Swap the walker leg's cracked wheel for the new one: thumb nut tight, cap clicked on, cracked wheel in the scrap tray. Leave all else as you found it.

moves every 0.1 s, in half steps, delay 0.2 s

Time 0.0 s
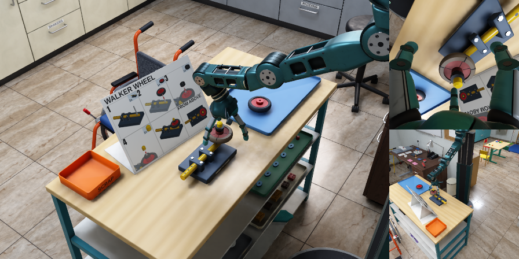C540 R520772565500600500407500536148t500416653i573542653m427542653e555689538

hold
R498498501501496502500t500506500i495497500m505497500
R495496503501490502500t500512500i490494500m510494500
R489494506500484504500t500511500i490494500m510494500
R485492510499476507500t500509500i491495500m509495500
R485490510499470507500t500506500i491495500m509495500
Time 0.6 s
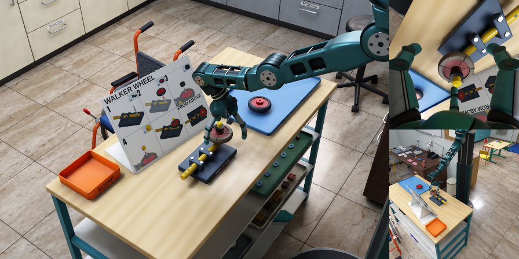C540 R519771565499600500405499532134t500425653i565538653m435538653e556690538

R485486510501466506500t500505500i491495500m509495500
R487486509503464505500t500505500i491495500m509495500
R489484508503464505500t500507500i491495500m509495500
R491482509502466504500t500508500i491495500m509495500
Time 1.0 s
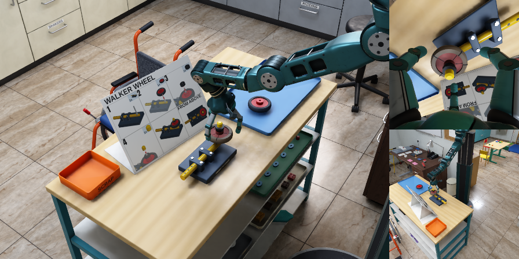C540 R516768568494600499401494509112t500433653i555532653m445532653e556691537

R496482509501466502500t500508500i490494500m510494500
R496480509502466499500t500508500i490494500m510494500
R499480507504464498500t500508500i490494500m510494500
R501478506503464496500t500508500i490494500m510494500
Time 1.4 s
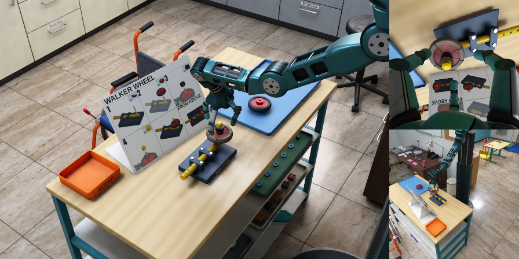C540 R514765570492600498401491486092t500441653i545526653m455526653e557694535

R504476507503466496500t500509500i489494500m511494500
R507476508503468494500t500512500i489494500m511494500
R510478506503470494500t500512500i489493500m511493500
R507480505503476494500t500513500i495497500m505497500
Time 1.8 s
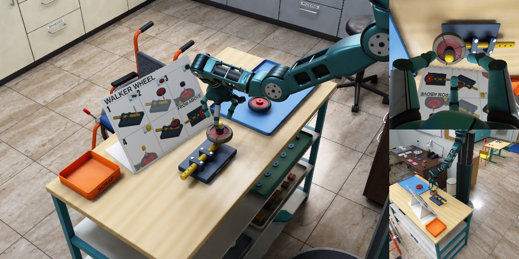C540 R515759571495600498410495457063t500453653i532518653m468518653e559697533

R506486503502484495500t500513499i494497499m506497499
R504492503503490496500t500513499
Rt500511496i483490493m517490493
R500498500500498500500t500501500i499499500m501499500
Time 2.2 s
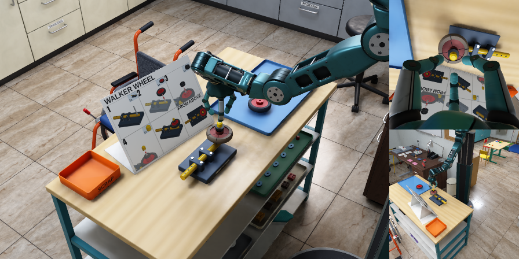C540 R517756572500600499418499443040t500469653i523513653m477513653e560699531

Rt500503500i496498499m504498499
Rt500515495i485492492m515492492
Rt500500501i504502502m496502502
Rt500496502
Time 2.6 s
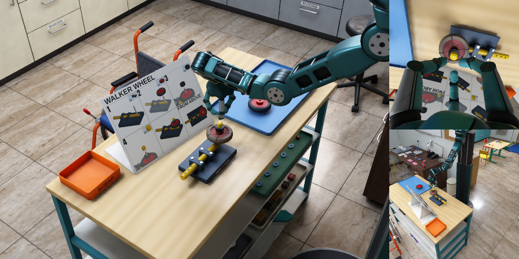C540 R517755572500600500419500442024t500476651i516509651m484509651e560699531

hold
hold
hold
hold
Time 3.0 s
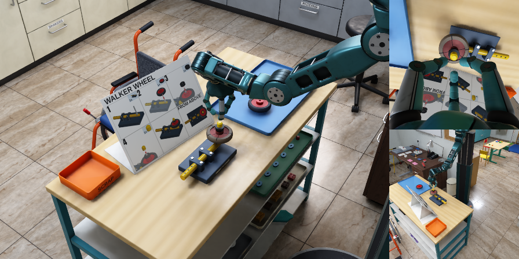C540 R517755572500600500419500442029t500476652i519511652m481511652e560699531

hold
R502514499
R502530499
R502540499
R500540500502500499500t500503500i497498500m503498500
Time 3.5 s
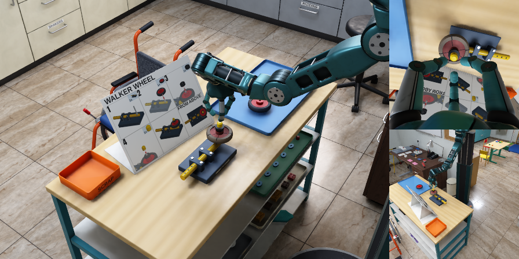C540 R517758572500600500419500442031t500476653i520512653m480512653e560700531

R500536500t500505500i495497500m505497500
R499528498t500505500
Rt500505500i495497500m505497500
R502504499t500505500i495497500m505497500
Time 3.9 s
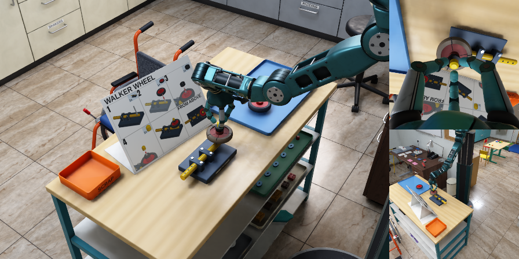C540 R517765572500600500419501442026t500478653i518511653m482511653e560699531

Rt500505500i495497500m505497500
Rt500501499i498499499m502499499
Rt500510495i487492492m514492492
R500502500t500520489i475486483m526485482
Rt500526484i468482474m533481473
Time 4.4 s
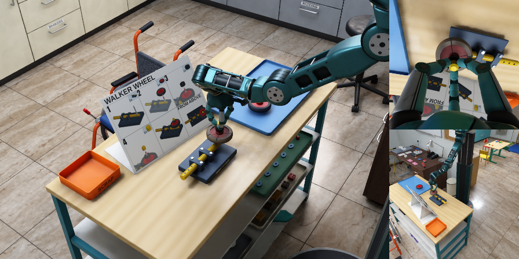C540 R517767572500600501419500442017t500483653i514508654m485509654e560699530

Rt500520489i475486482m527485481
Rt500518491i478488486m524486484
Ri479488486
R501496502
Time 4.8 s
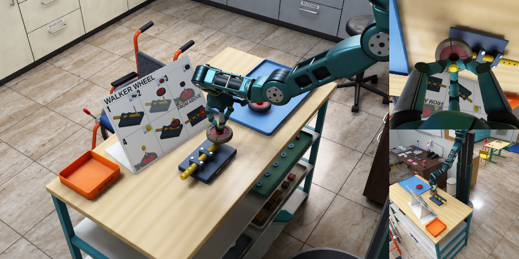C540 R517767572500600500419501442013t500484652i512507652m487508652e560699531

R499494503
hold
Rt500520488i475486482m526484481
Rt500523486i473484479m529483477
Rt500525484i470483476m532481474
R501492502t500525485
R501486502
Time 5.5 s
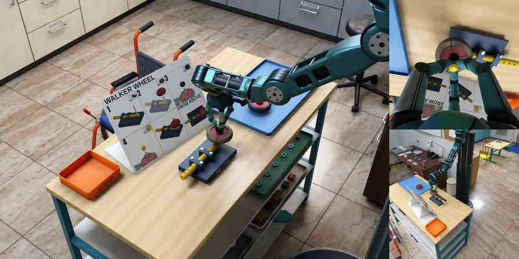C540 R517767572501600500419501442013t500485652i512507652m487508652e560699531

R501484502t500522487i473485480m529483478
R501486502t500523486i471484478m530482477
R500484500t500522487i473485480m529483478
R502482499t500517491i478488486m523486484
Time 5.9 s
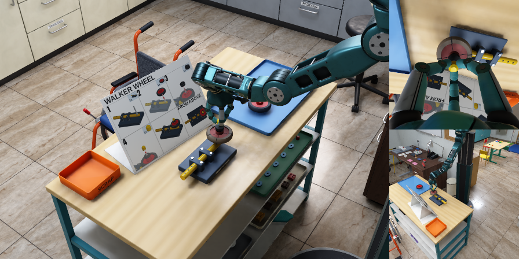C540 R517764573500600501419501442013t500485652i512507652m487507652e560699531

R501484497
hold
hold
hold
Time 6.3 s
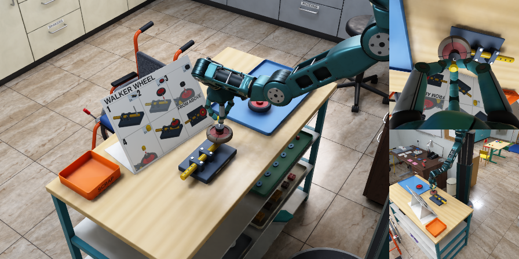C540 R517761573500600501419501442013t500484652i512507652m487507652e560700530

hold
hold
hold
R500502500
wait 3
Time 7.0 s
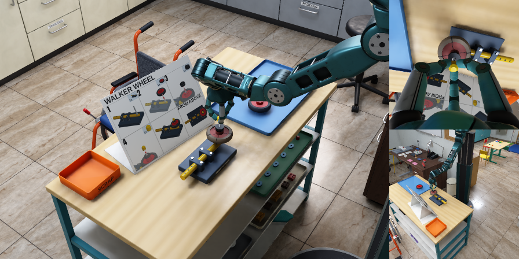C540 R517761572500600501419501442013t500484652i512507652m487507652e560700530

R500488500500494500500i479488486m522486485
R503474501500488500500
R512470501500484500500t500516492i480489487m521487486
R524476503499484498500
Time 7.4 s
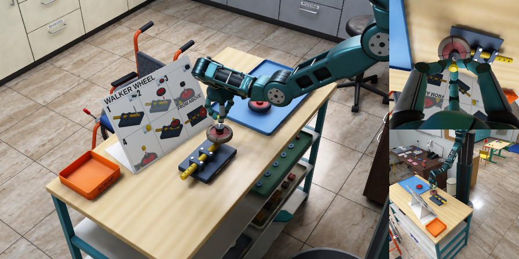C540 R517759573500600501421500439013t500484652i512507652m487507652e561700530

R542494507499490498500
R555516509m521487486
R566540512498504501500m521487486
R571556514498508501500i481489488m520487487
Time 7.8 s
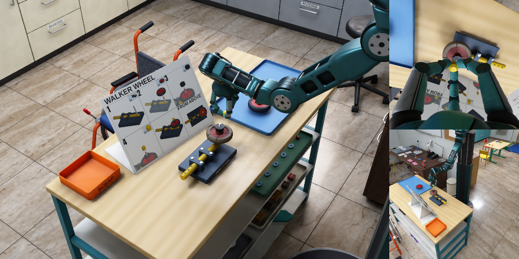C540 R522756573501600500426501432013t500484652i512507652m487507652e566705529

R573564513499510498500m520487487
R569568510499512498500
R562574510499510498500
R555580509500508500500
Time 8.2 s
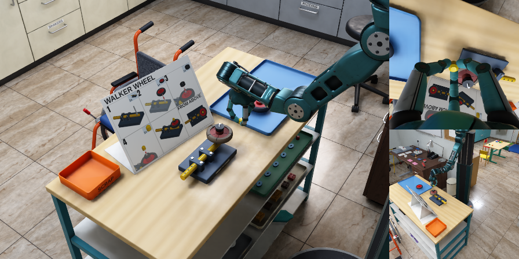C540 R539769576501600499422500437013t500484652i512507652m487507652e577713527

R543584508500508500500t500517491i480488487m522486485
R532586505t500519489i477487484m524485482
R517572502t500521488i475486482m527483480
R507556501500502500500t500522487i473485480m528483479
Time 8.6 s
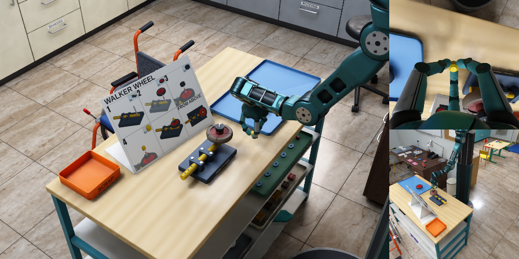C540 R550786578501600498419500442013t500484652i512507652m487507652e584716527

R501536502m527483479
R500522500t500517491i479488487m521487486
R500512500t500506497i493496496m508495496
R500506500t500499500i501500500m499500500
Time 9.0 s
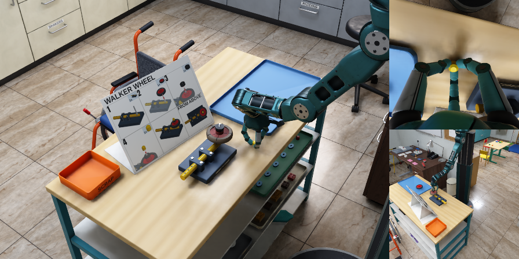C540 R552798578501600498418500443013t500485652i512507652m487507652e583715529

Rt500499500
R500504500500502500500t500499500i501501500m498501500
Rt500498500i501501500m498501500
Rt500494500i506503500m494504500
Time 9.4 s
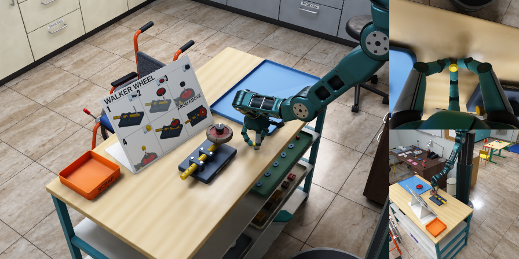C540 R552798578501600498418500443016t500482652i514508652m486508652e582714529

Rt500486500i512507499m488507500
Rt500484501i515508500m486508501
Rt500485501i512507500m487508501
R501492497t500490501i504502501m490506501
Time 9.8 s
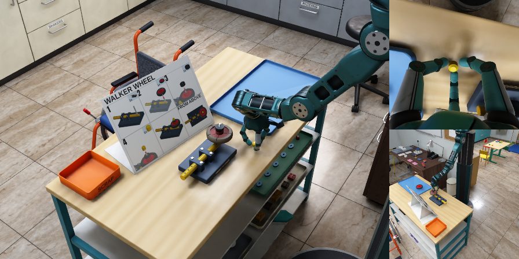C540 R552799578501600498417500444031t500475651i521512652m480512651e582714530

R501476497t500497501i499499501m495503501
R496452500t500505499i494497499m506496499
R490428499t500515496i485492494m518490494
R477414494500496500500t500503500i499500500m502499500
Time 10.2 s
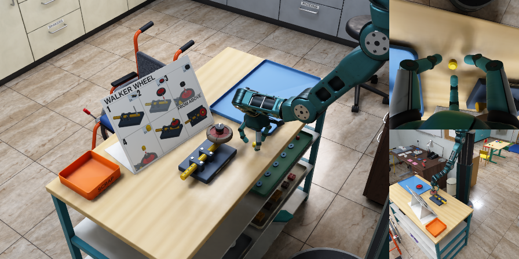C540 R552796578501600498418500443052t500464652i528516652m470518652e583715528

R459412492500492500500t500501500i498499500m501499500
R444416489500490500500t500497502i507504503m494504503
R433422489502490499500
R425426488502488499500
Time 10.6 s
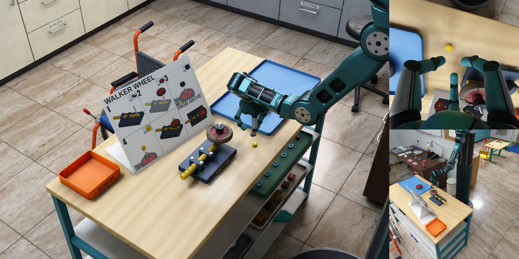C540 R545777577500600499420500440037t500471651i522512651m477513651e583716526

R424430489500488500500
R427438487
R434450488500500500500
R445470491501508502500
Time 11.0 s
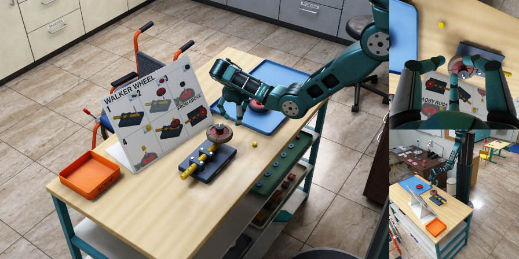C540 R529761575501600500425500434042t500471652i525515652m475514652e573710528

R458490493501516502500
R473512496500524500500
R486530499500530500500
R495540498498532501500
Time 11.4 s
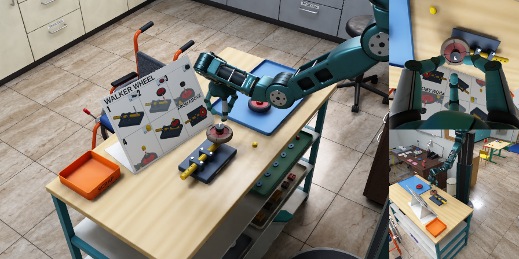C540 R518756573501600500420501441042t500471652i525515652m475514652e562702530

R500540500498532501500
R500534500501526502500
R500526500501516502500
R500524500500508500500t500504500i496498500m503498500
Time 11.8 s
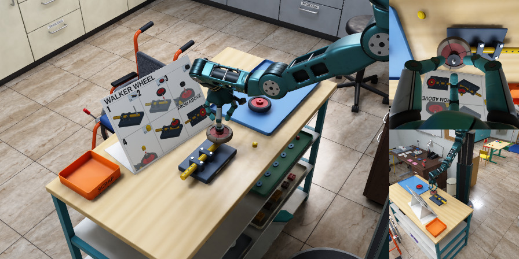C540 R517763572501600500409500459042t500471652i525515652m475514652e557695533

R500528500
R500524500t500504500i496498500m504498500
Rt500504500i496498500m504498500
Rt500504500i496498500
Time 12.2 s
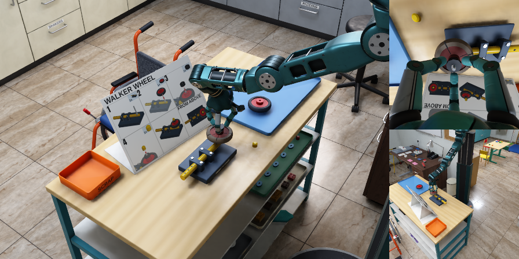C540 R517769572500600500406500466037t500474652i523513652m477513652e554690535

R500500500t500504500i496498500m504498500
Rt500499500i496498500m499500500
Rt500506497i492495496m509495496
R500502500500484500500t500514494i483490491m517490491
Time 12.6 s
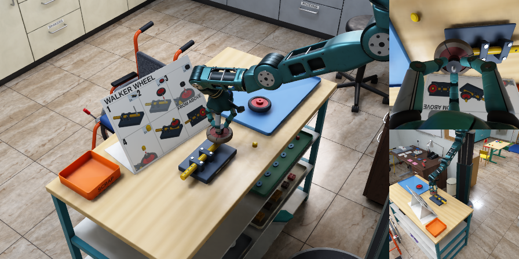C540 R517771572500600500406500466030t500477653i520511653m479512653e553689536

R500502500500454500500t500515494m518489491
R500500500500434500500t500514494i483490491
R501500502500418500500t500516493i481489489m518489490
R501500502500402500500t500519491i479488487m519489489
